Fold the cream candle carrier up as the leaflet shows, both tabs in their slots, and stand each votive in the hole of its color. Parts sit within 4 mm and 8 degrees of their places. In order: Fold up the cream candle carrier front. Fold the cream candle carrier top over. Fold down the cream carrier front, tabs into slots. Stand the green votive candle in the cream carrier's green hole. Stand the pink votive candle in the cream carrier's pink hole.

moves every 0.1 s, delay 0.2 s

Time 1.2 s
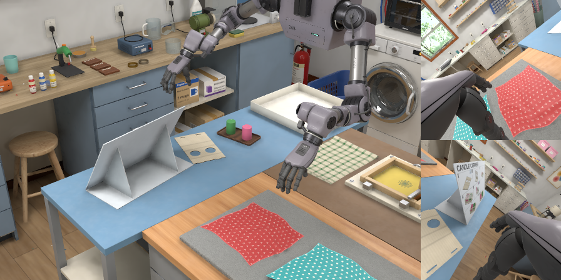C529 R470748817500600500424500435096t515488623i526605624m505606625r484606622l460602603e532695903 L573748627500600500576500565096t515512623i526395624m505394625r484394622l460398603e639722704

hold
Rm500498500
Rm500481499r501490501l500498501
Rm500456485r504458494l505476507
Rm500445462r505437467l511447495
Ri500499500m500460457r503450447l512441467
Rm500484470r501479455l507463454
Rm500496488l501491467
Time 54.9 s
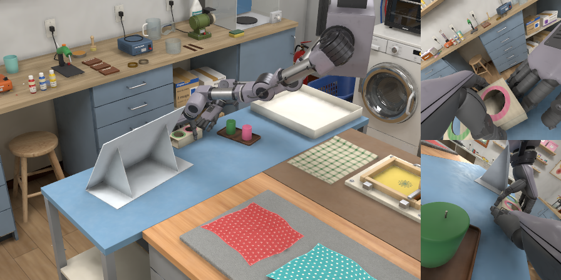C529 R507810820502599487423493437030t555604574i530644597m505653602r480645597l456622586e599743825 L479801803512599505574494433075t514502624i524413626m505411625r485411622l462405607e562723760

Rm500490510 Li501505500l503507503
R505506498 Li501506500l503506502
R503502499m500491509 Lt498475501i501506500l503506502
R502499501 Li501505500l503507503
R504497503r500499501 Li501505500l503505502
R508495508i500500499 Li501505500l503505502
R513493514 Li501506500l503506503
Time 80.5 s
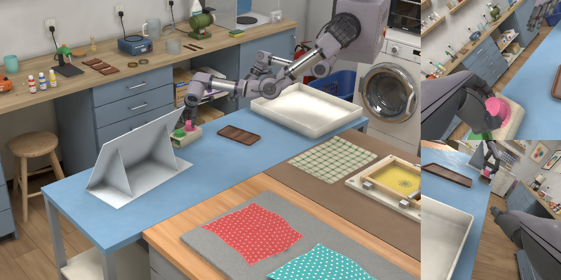C529 R554801894504599488411498454029t555604574i530641600m505653601r480645598l456622586e641747873 L482787805500600501538500408037t515480624i523428626m505427625r488435622l468434609e568728773

L500505500
L500505500
L500505500
L500505500
L500504500
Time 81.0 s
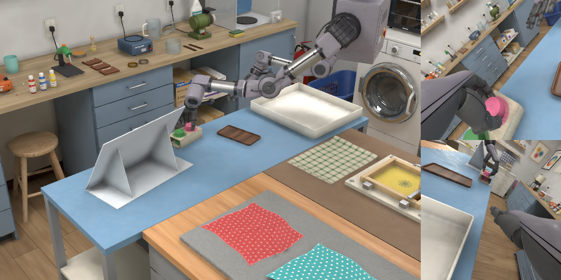C529 R554801894504599488411498454029t555604574i530641600m505653601r480645598l456622586e641747873 L482790805500600501538501408037t515480624i523428626m505427625r488435622l468434609e567728774

L500500500
hold
hold
hold
hold
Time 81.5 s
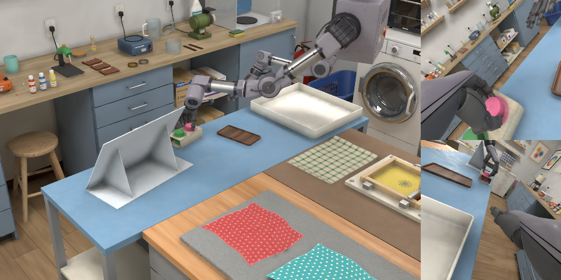C529 R554801894504599488411498454029t555604574i530641600m505653601r480645598l456622586e641747874 L482790806500600501538501408037t516480624i523429625m505428625r488435622l468434609e567727774

hold
L500500499500499500500t500489498i500506499m500505499
Lt500496500i500502500m500502500
Lt500501500i500499500m500499500
L500500500r500499500l500499500
L500498500i500499500m500499500r500498500l500498500
L500496500t500501500i500499500m500499500r500498500
L500490500t500503500i500497500m500497500r500496500l499497500
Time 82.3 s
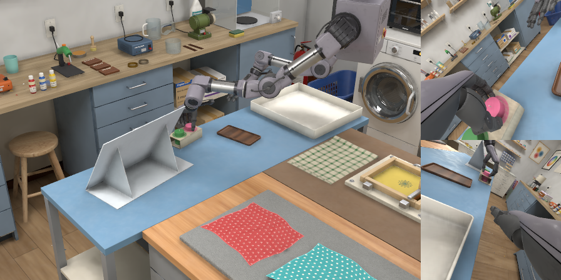C529 R554801894504599488411498454029t555604574i530641599m505653601r480645598l456622586e641747874 L482790805500600501539500408040t515482625i523427626m505426625r488434622l468434609e568728774

L500484500t500506500i501493500m500494500r499492500l498492500
L500475500t500508500i501491500m500491500r499488500l498489500
L501468500i501492500m500492500r499487500l498488500
L504467498r499490500
L509470496l499496500
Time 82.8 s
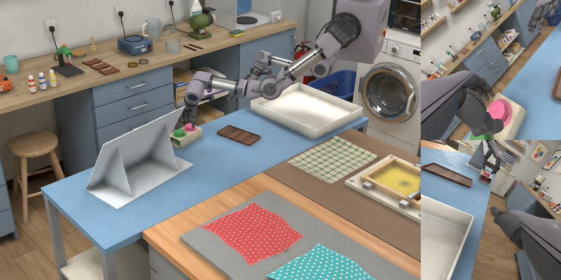C529 R554801894504599488411498454029t555604574i530642599m505653601r480645598l456622586e641747874 L482782805500600501539501408055t515489625i524419626m505418626r487423622l466423609e569729772

L518471492l499497500
L525472488
L527476487
L524481488
L519487491
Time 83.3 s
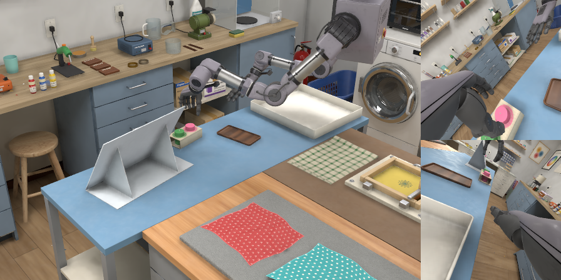C529 R554801894504599488411498454029t555604574i530642599m505653601r480645598l456622586e641747874 L491766801500600500539500408061t515491625i524416626m505415626r486415622l464415609e576736762

L513491494
L507495497
hold
hold
Ri500502497
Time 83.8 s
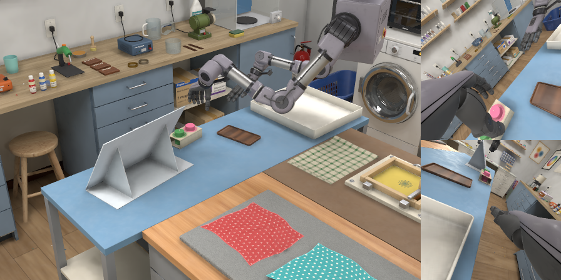C529 R554801894504599488411498454029t555604574i530642599m505653601r480645598l456622586e641747874 L498760798500600500539500408061t515491625i524416626m505415626r486415622l464415609e579737755

hold
hold
hold
hold
hold
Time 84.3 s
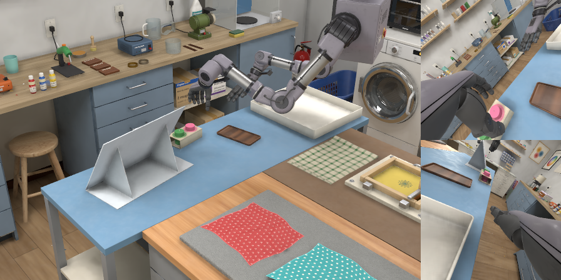C529 R554801894504599488411498454029t555604574i530641600m505653601r480645598l456622586e641747874 L498760798500600501539500408061t515491625i524416626m505415626r486415622l464415609e579737755

hold
hold
hold
hold
hold
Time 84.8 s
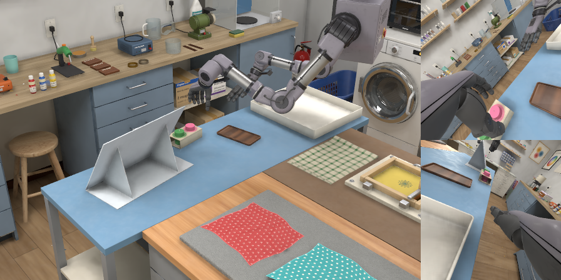C529 R554801894504599488411498454029t555604574i530641600m505653601r480645598l456622586e641747874 L498760798500600501539500408061t515491625i524416626m505415626r486415622l464415609e579737755

done
